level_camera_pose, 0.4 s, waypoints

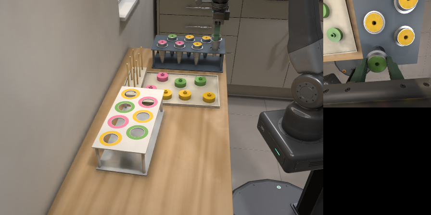R 236 577 1298, 0 100 0, 14 0 99, 41. Base. Camera 737, 0 60 80, 100 1 0
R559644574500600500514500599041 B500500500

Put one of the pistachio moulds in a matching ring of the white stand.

R555625566500600500514500599031
